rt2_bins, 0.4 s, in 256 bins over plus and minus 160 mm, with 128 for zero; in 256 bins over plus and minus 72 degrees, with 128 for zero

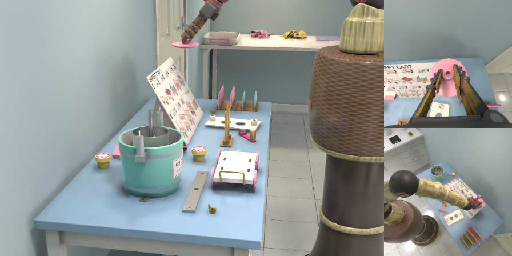R 660 -424 366, 63 -9 -77, -14 -99 1, 30. Base. Camera 543 1639 662, 4 -94 -33, -100 -5 0

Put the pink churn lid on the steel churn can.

0 135 205 132 128 128 140 255 128 128 128
